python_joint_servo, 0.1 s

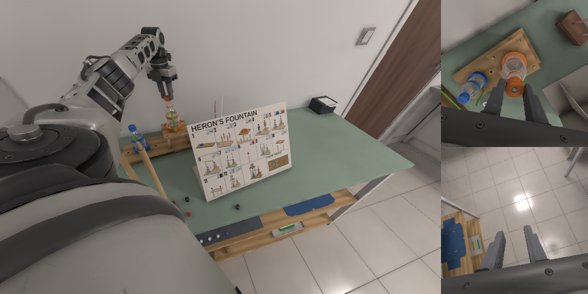R joints 73 103 -45 132 80 -93 63, 338 -446 403, 47 -33 -82, -57 -82 0, 31. L joints 77 69 -54 36 68 -100 -14, 391 676 267, 0 0 -100, 38 -92 0, 29. Torso joints 476. Base. Head 45 43. Camera 98 58 574, 51 51 -69, 71 -71 0
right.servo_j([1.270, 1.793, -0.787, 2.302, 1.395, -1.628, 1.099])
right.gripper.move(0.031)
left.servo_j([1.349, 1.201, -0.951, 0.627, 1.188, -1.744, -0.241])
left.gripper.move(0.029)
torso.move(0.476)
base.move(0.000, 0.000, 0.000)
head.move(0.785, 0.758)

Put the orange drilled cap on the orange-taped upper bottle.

left.servo_j([1.325, 1.204, -0.949, 0.639, 1.197, -1.732, -0.232])
left.gripper.move(0.019)
head.move(0.783, 0.758)
